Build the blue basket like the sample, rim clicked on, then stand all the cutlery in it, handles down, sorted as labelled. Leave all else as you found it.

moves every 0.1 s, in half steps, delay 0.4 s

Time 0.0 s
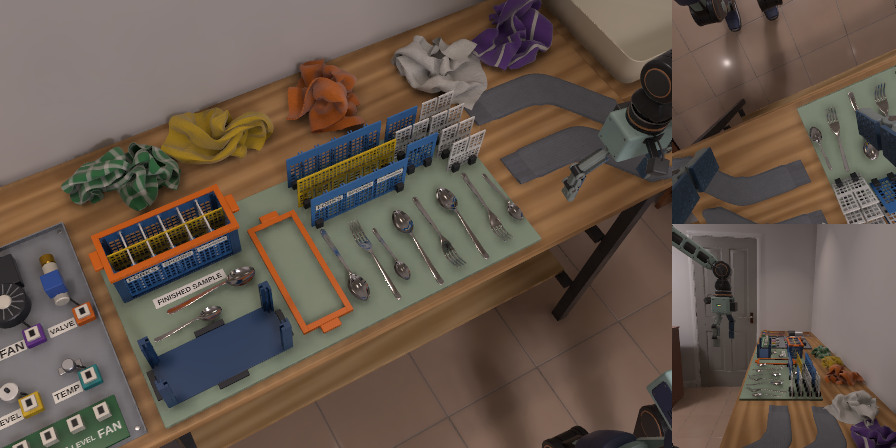C559 R626754424500600501406500466138e670644359

hold
B500501500
B501504501
B503507502
B505511503
B506514504
B506518505
B507521506
B509524506
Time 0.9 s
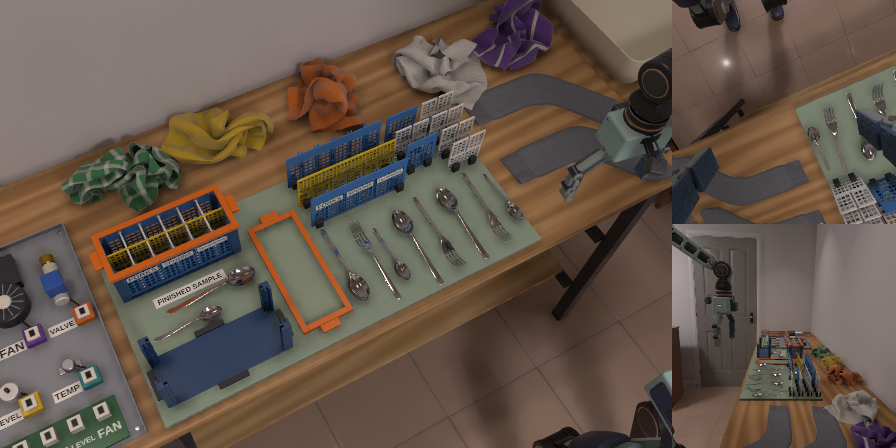C559 R624754424500600501406500466138e667644359

B511526507
B511529508
B512532508
B512533509
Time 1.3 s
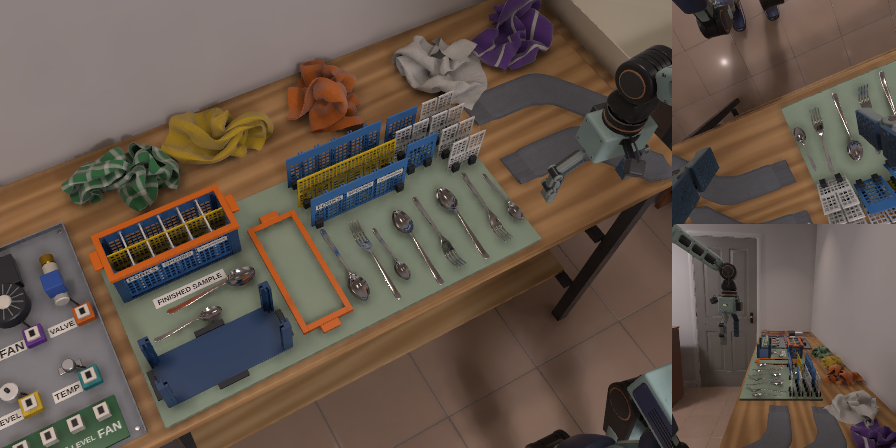C559 R613754423500600501407500464138e657644359

B513535510
B514537510
B515539510
B514539510
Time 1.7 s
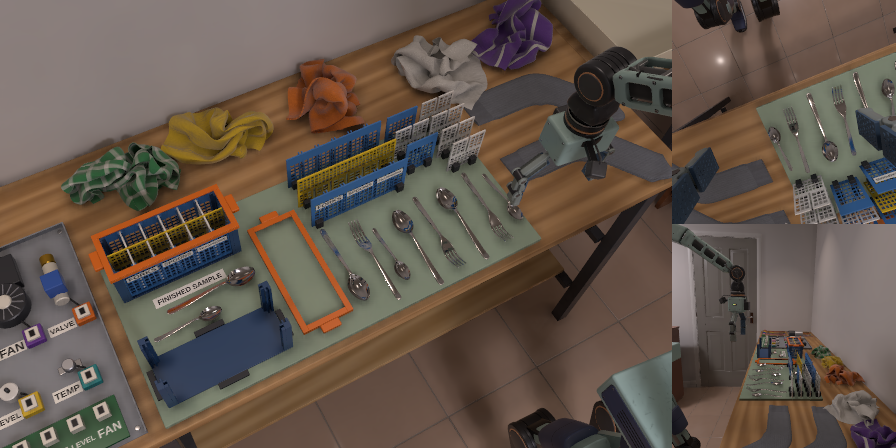C559 R597754421500600501407500462138e642644359

B514538510
B514538510
B514538510
B514538510
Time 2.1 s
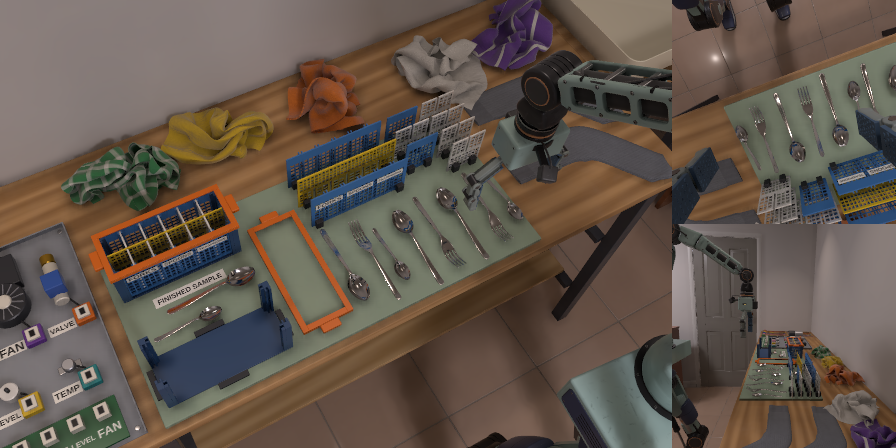C559 R577754419500600501409500459138e624644358

B514536510
B514536510
B513535510
B512532509
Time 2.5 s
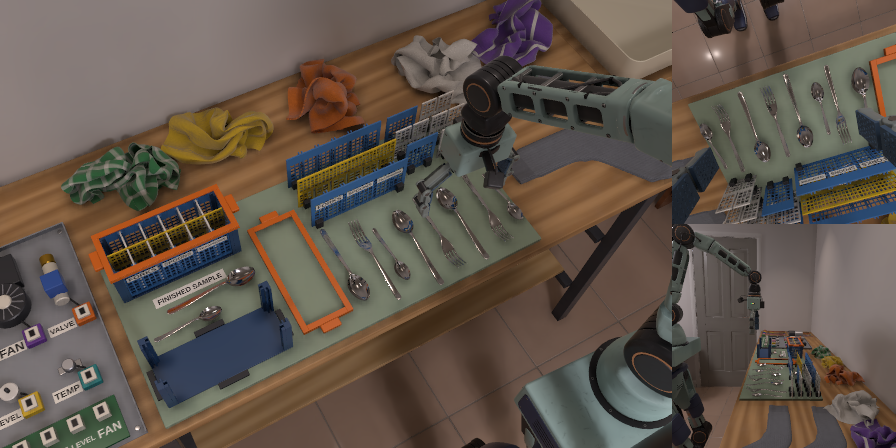C559 R557754416500600501410500456138e605644356

B511530508
B510527507
B509524506
B509522506
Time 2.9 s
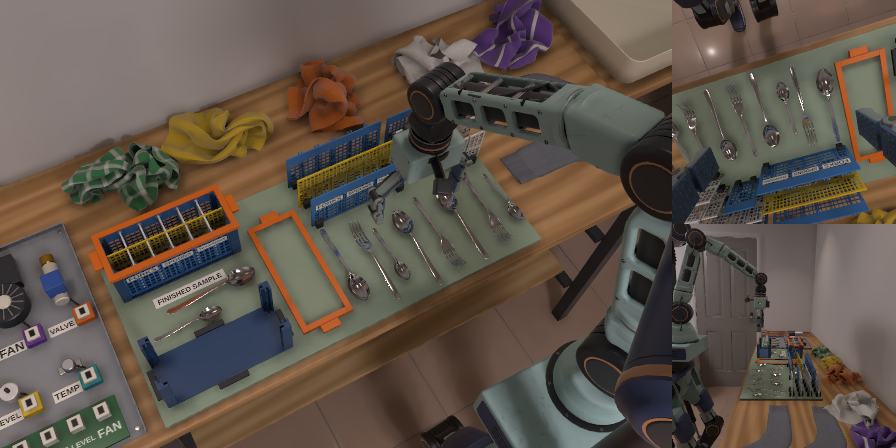C559 R538754412500600501411500454138e588644354

B508519505
B506516504
B504512503
B503509503
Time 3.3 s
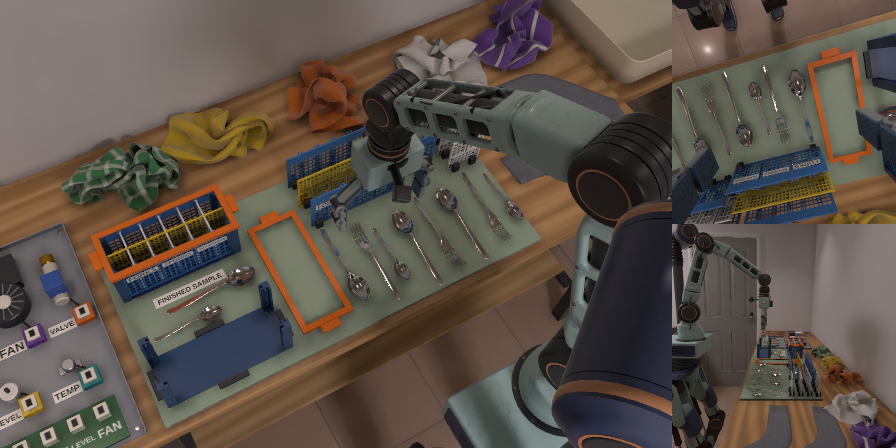C559 R524754409500600501412500452138e576644352

B502505502
hold
hold
hold
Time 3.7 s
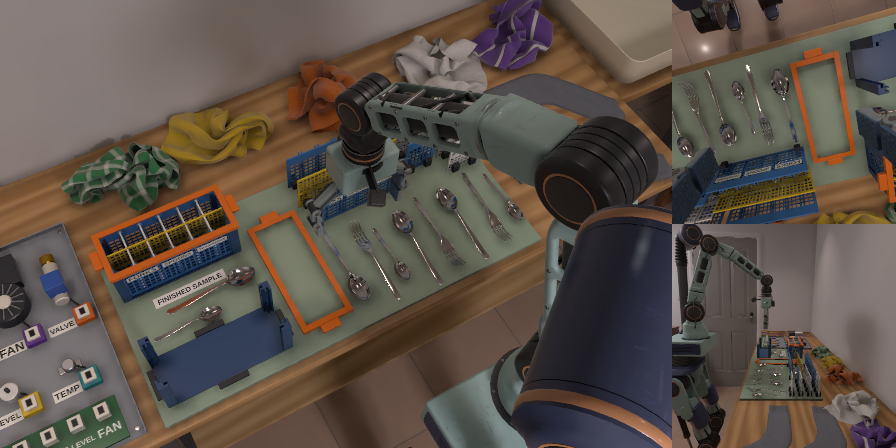C559 R516754407500600501413500451138e570644351

hold
R502506510500492500460
R504514522500480500460
R508528542500462500460
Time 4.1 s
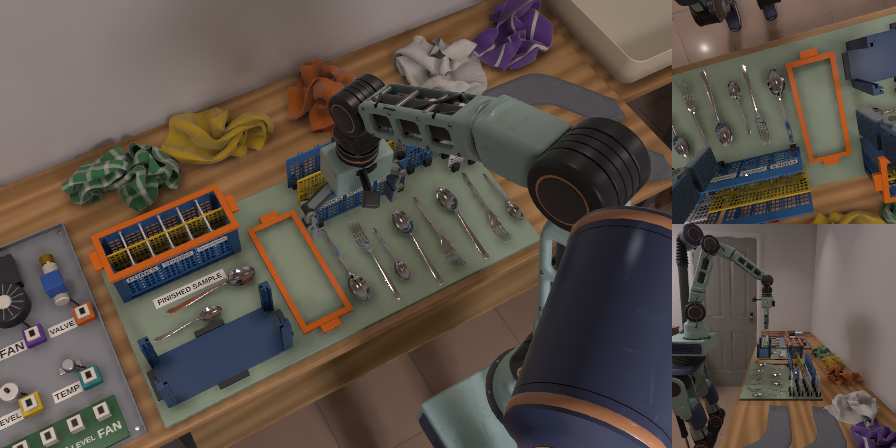C559 R515754407500600501413500451138e569644351

R512538559500446500460
R515544570500434500460
R517550577501428501460
R517552580501426501460
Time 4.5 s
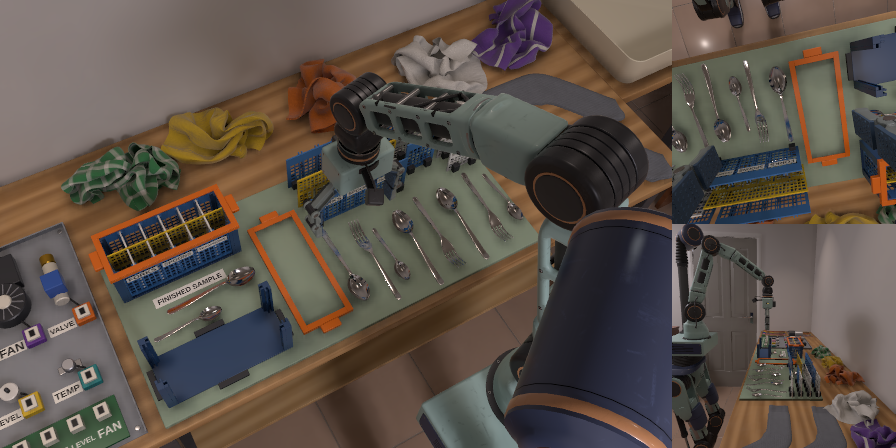C559 R516756410500600500419500441122e567646354

R517552583501424501460
R517552580501424501471
R517550577503426500500
R515544570503432500500
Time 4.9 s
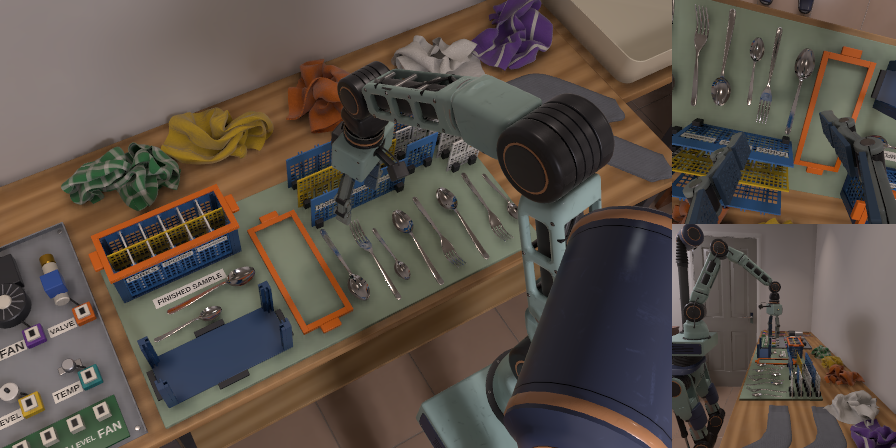C559 R519767426500600500457500410065e562651368

R513540563501440501500
R511532550501452501500
R508526539501462501500
R504516525503474500500
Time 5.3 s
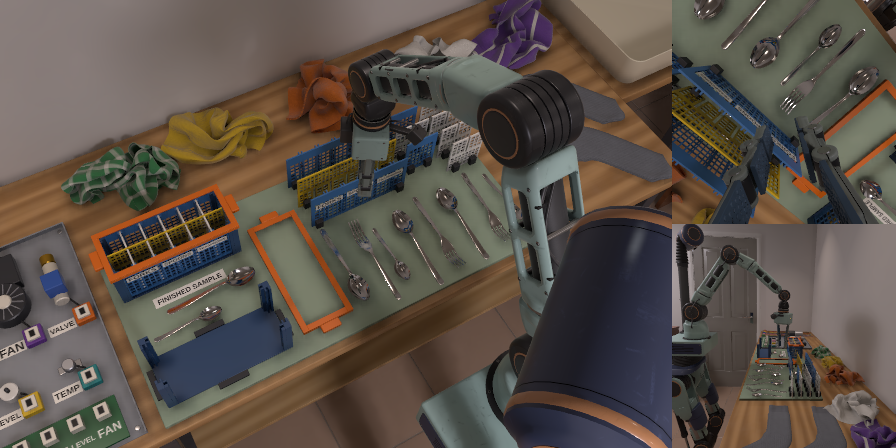C559 R523778443500600500512500401028e562660384

R502510515501486499500
R502504507500494500500
hold
hold
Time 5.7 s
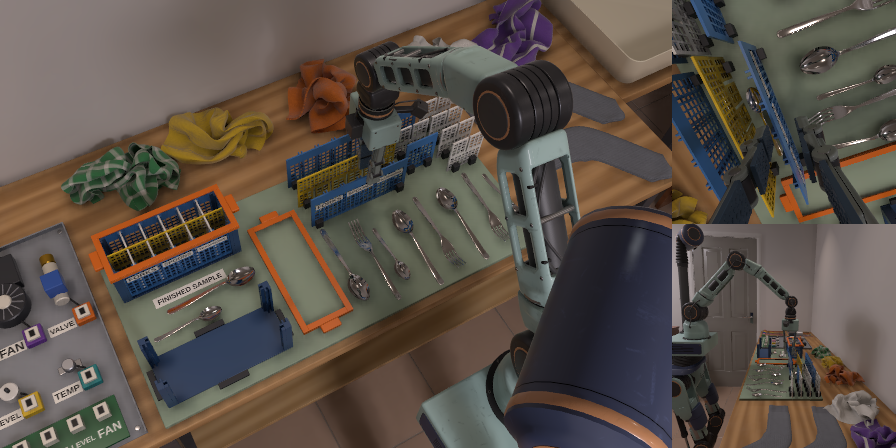C559 R525784454499600500544500410028e563666392

hold
hold
hold
R500512500
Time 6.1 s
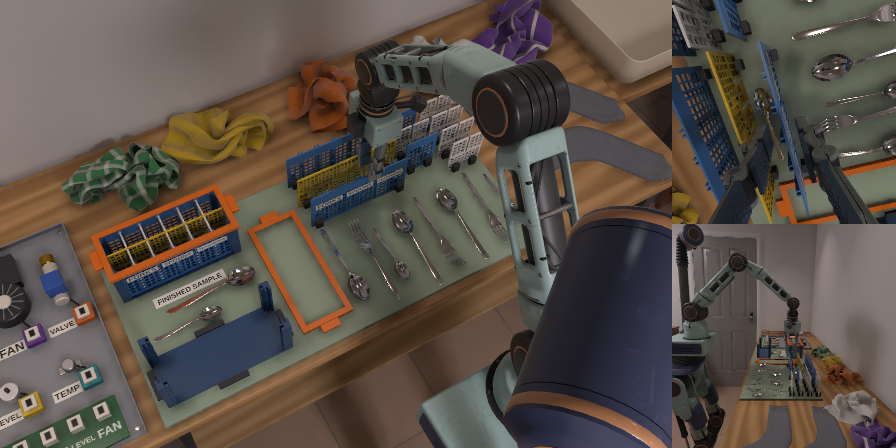C559 R525785455500600500548500413028e563666393

R501524501
R501538501
R501544501501500499500
R500538500
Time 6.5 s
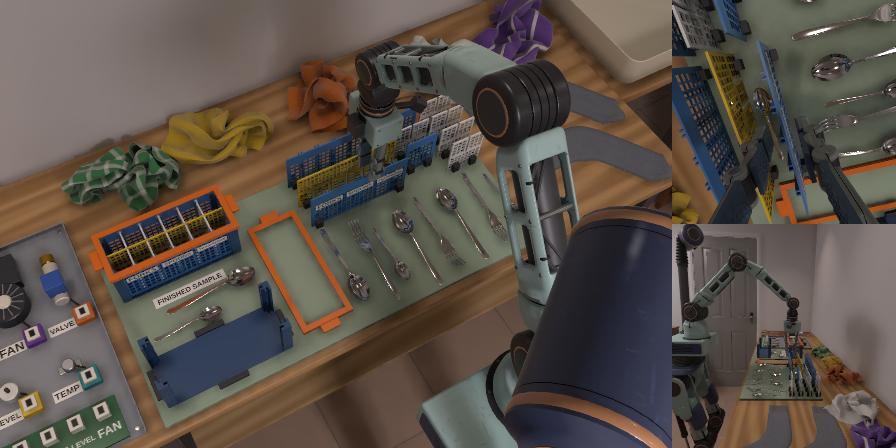C559 R525786455499600500548500412028e563667393

R500522500
R501510501501500501500
hold
hold
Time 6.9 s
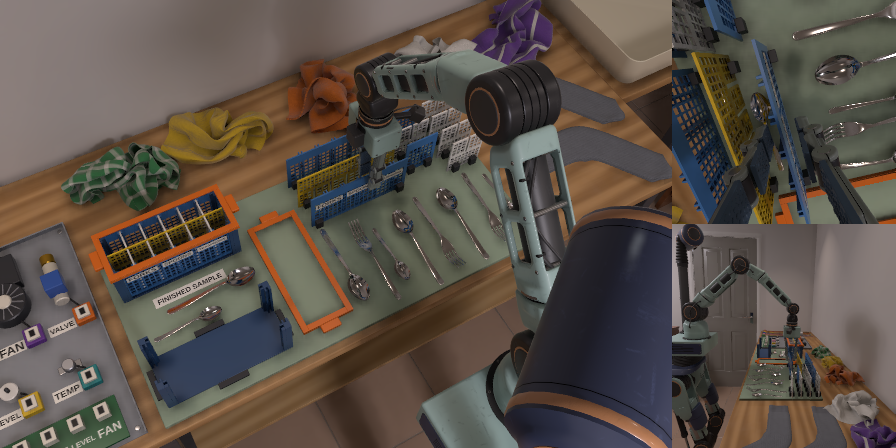C559 R525795455500600500548500412028e561670397

hold
R499500499500500500472
hold
R500500500
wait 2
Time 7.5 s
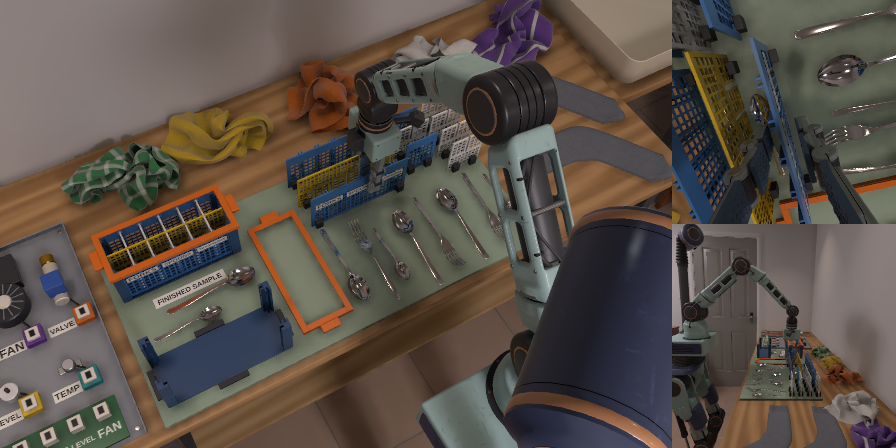C559 R526796456500600501548501412028e561671397

hold
hold
hold
hold
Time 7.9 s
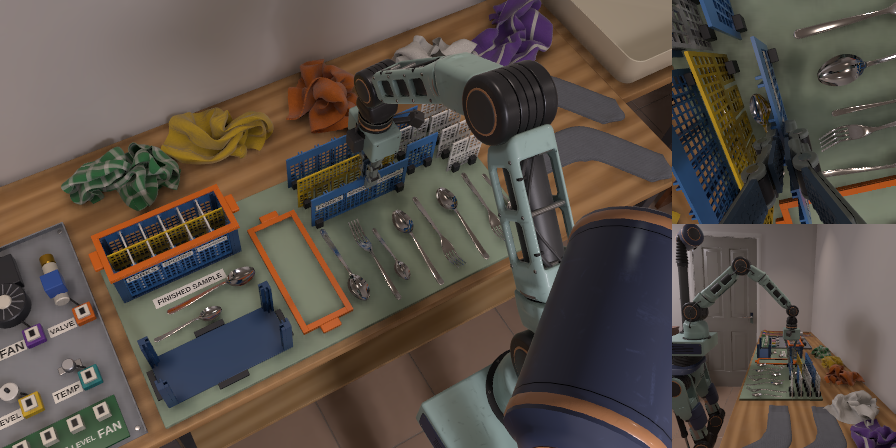C559 R526796456500600501548501412002e561671397

hold
R500484500
R500466500
R500442500
R500426500
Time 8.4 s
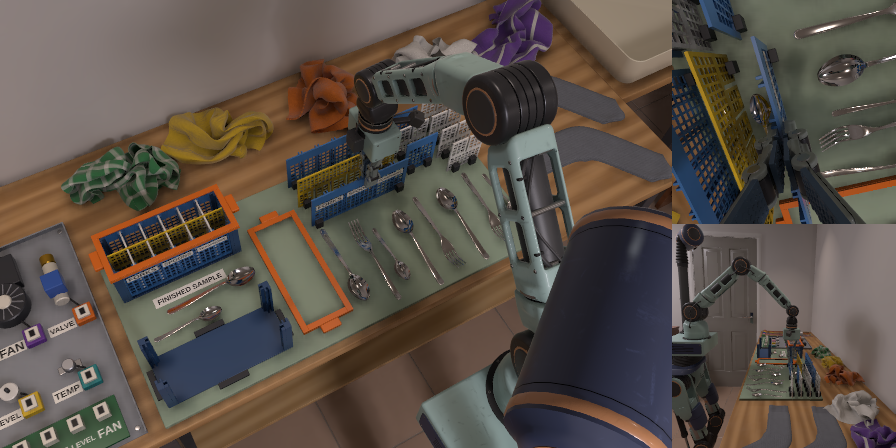C559 R526796456500600501548501412002e561671397

R500418500
R500420500
R497420497
R492422490
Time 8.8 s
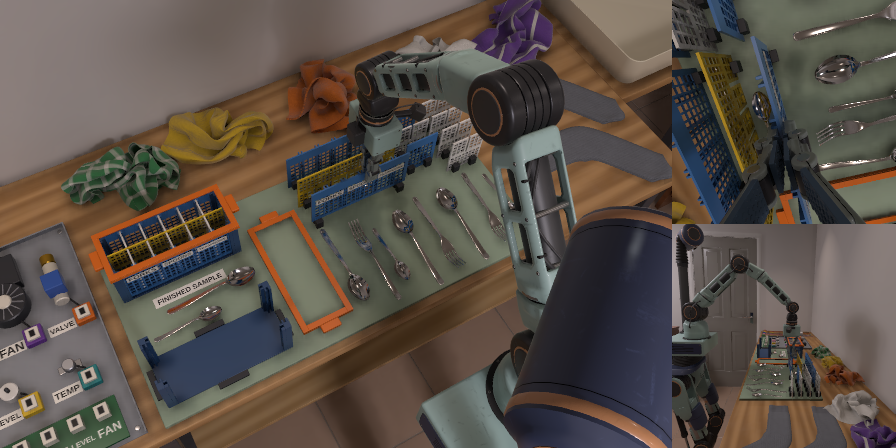C559 R526787456500600501548501412002e564666392

R477428466
R460440437497500500500
R446446417
R440448406
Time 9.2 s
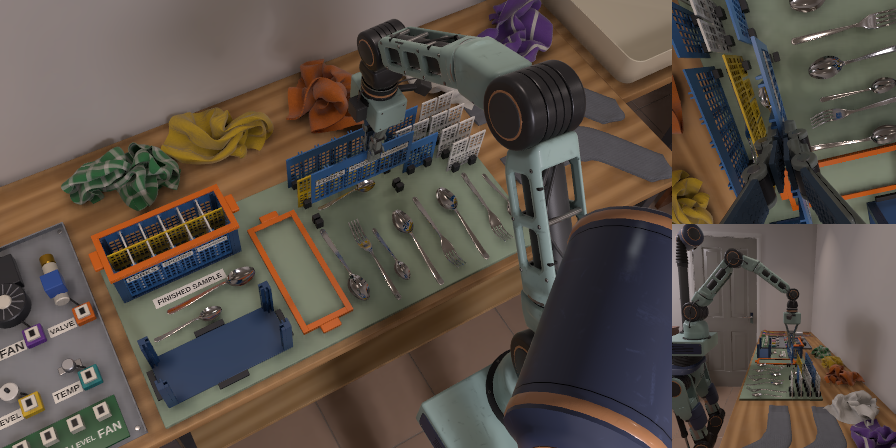C559 R525769455500600501548501412002e566660386

R435454399
R435458396497500500500
R434466397
R434472397
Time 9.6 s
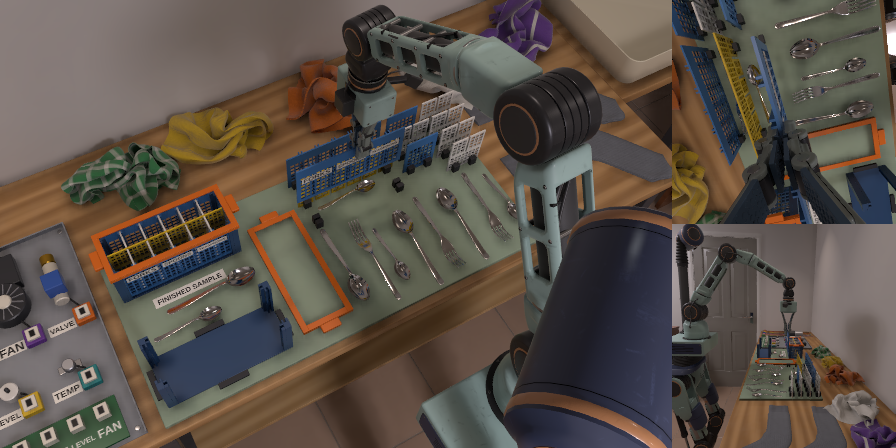C559 R516756441500600501548501412002e566653374

R430480392
R433486395
R432494393
R433502395499500499500
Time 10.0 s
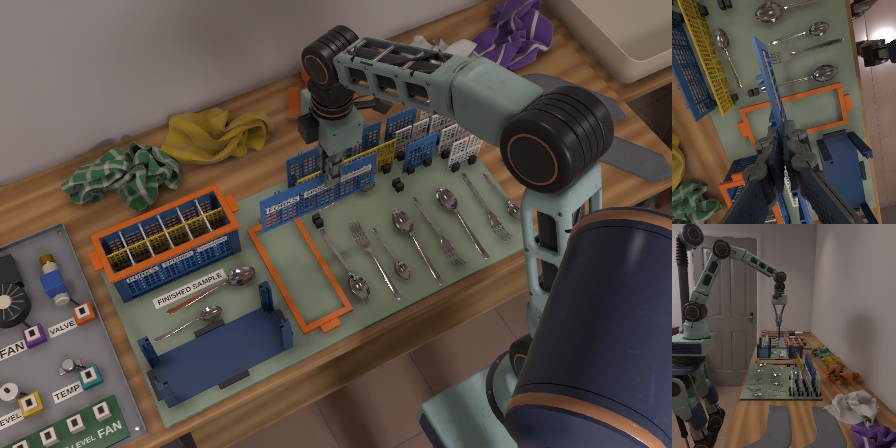C559 R502747418499600500548500412002e565648363

R432510393
R432518396500500500500
R434526397
R436532400
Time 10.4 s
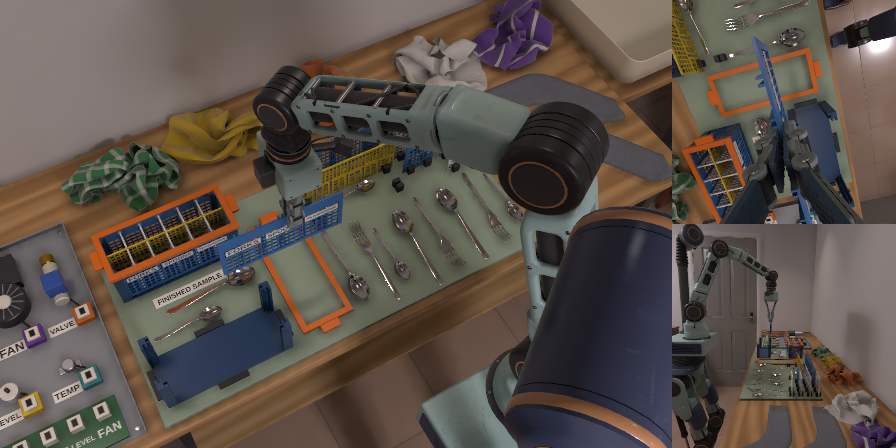C559 R486745394500600500548500412002e560648357

R447548418501500501500
R466560445
R484564473
R495558493
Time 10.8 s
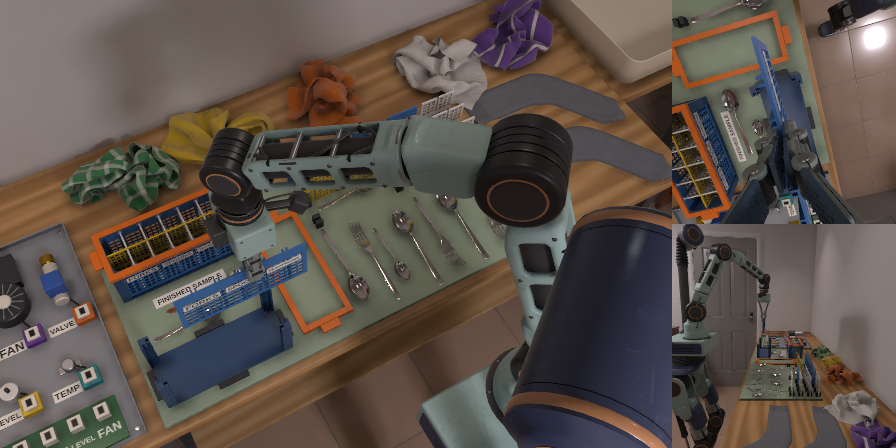C559 R472749371501600500548500412002e551651355

R500542503
R501526501
R500510500
hold
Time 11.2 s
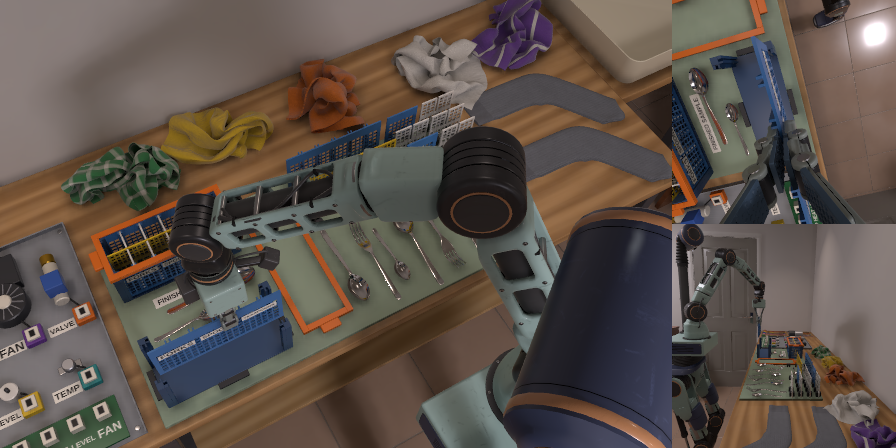C559 R465762361501600501548501412002e543655355

hold
hold
R500510500
R500518500
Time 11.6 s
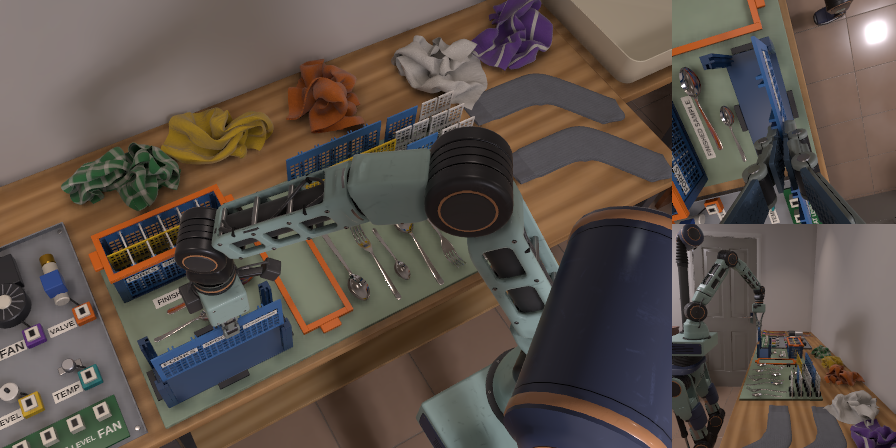C559 R465767361500600501548501412002e542656356

R500518500
R500512500
R500510500
R500508500
R500504500
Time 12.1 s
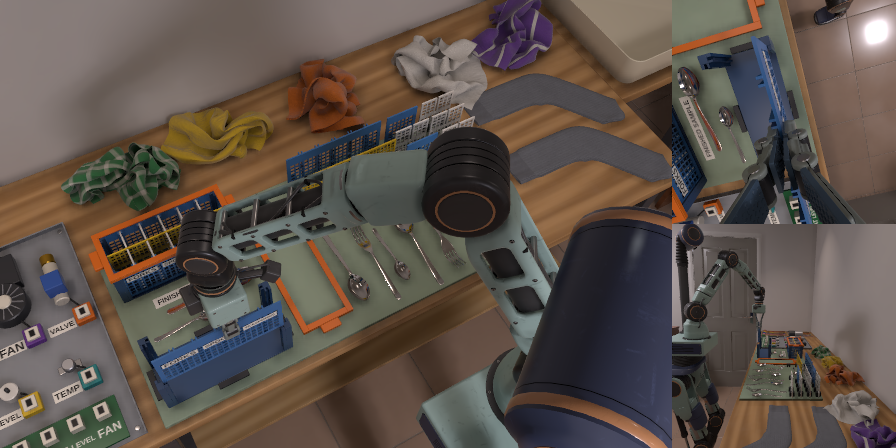C559 R465770361500600501548501412002e541657357

hold
R500500500
hold
R500502500
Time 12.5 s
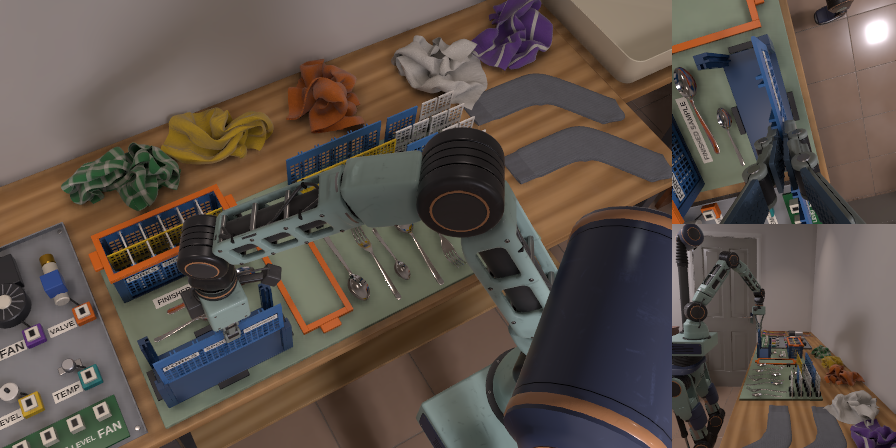C559 R465772361500600501548501412002e540657357

R500512500
R500526500
R500546500
R501560501
R501564501
R501562501
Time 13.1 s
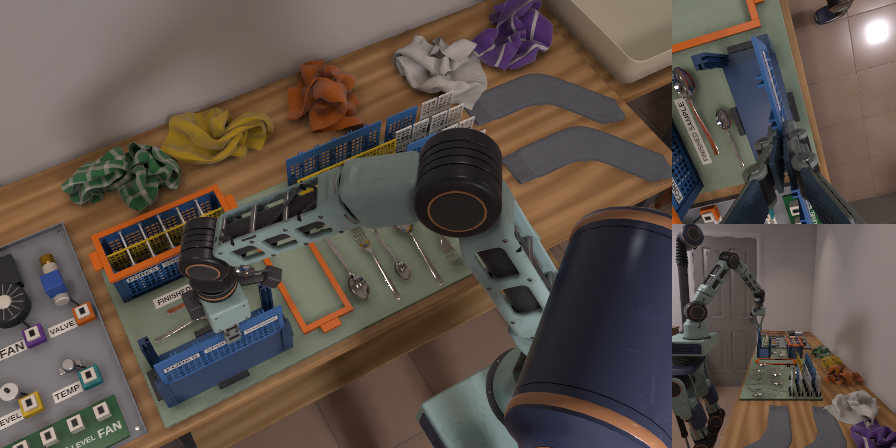C559 R465775361500600501548501412002e539658357

R500552500
R501542499
R501528499
R500516500
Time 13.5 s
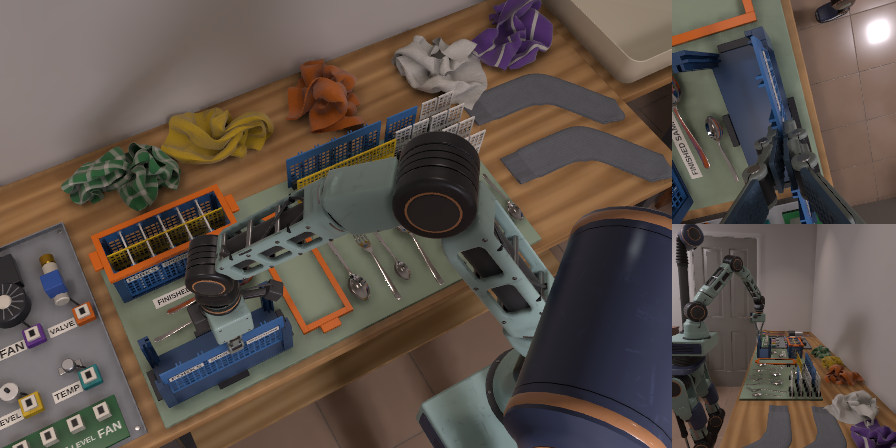C559 R465788361500600501548501412002e533663360

R500506500
R500502500
hold
hold
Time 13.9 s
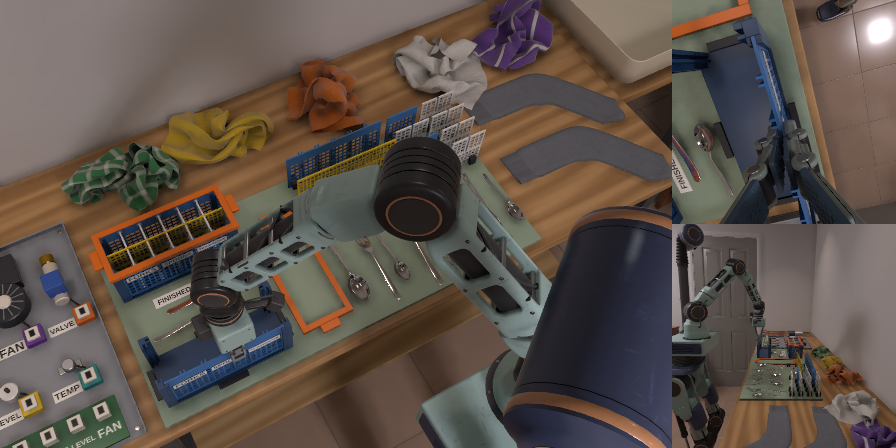C559 R465795361500600501548501412002e530666360

R500502500500498500522
hold
hold
hold
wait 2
